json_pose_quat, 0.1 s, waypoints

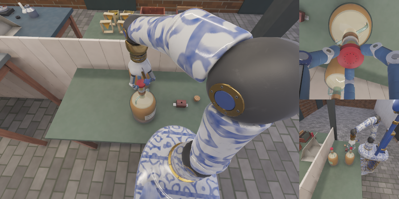R 358 235 1057, 1 -1 -100, 8 100 -1, 37, tips 0 -25 146, 25 14 146, -23 14 146. Base. Camera 6 158 1519, 50 5 -87, 11 -99 0
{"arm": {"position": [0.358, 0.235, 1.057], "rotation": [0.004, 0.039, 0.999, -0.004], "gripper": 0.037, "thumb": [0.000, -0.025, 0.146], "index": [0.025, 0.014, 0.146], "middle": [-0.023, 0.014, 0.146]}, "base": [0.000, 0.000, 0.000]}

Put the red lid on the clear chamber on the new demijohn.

{"arm": {"position": [0.358, 0.235, 1.047], "rotation": [0.000, 0.039, 0.999, -0.005], "gripper": 0.022, "thumb": [0.000, -0.001, 0.134], "index": [-0.007, -0.004, 0.127], "middle": [0.008, -0.003, 0.128]}, "base": [0.000, 0.000, 0.001]}
